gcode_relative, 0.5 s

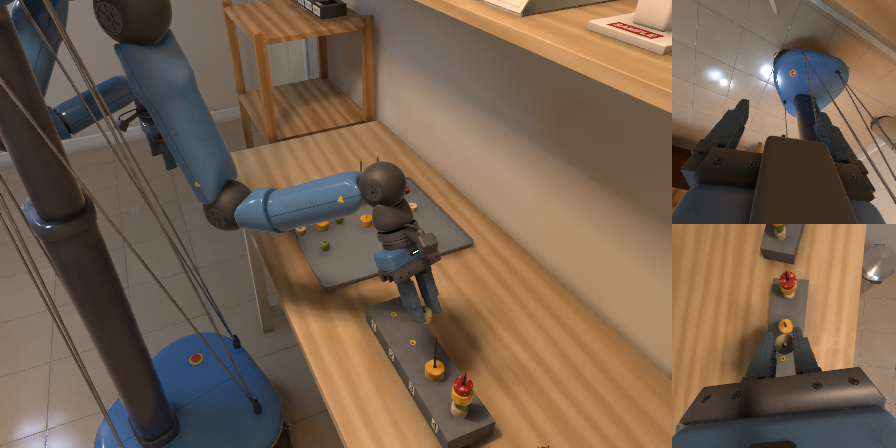R 292 -674 182, 0 -50 -87, -100 1 -1, 26. L 180 222 132, 0 0 -100, 0 -100 0, 94. Base. Camera -166 -1077 816, 46 65 -60, 80 -60 -4

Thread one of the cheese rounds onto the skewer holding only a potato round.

T1 G91 G1 X-1.2 Y-28.8 Z-12.3 A0.0 B0.0 C0.0 S24.2
